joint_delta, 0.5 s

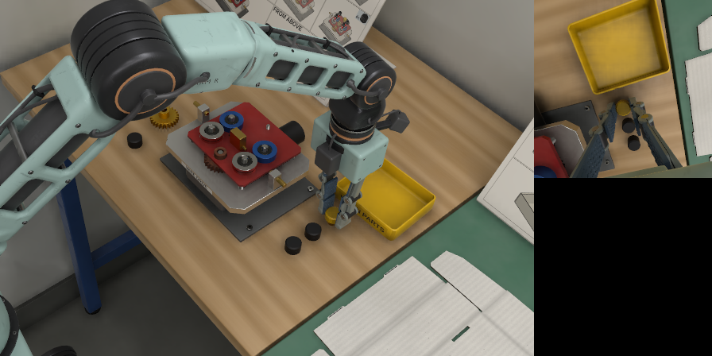R joints 15 40 13 82 -9 58 -7, 598 -68 33, 1 0 -100, 12 -99 0, 26. Torso joints 284. Base. Camera 56 -583 939, 40 52 -75, 83 -56 6

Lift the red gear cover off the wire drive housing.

R502500501501502499499510 B500500500
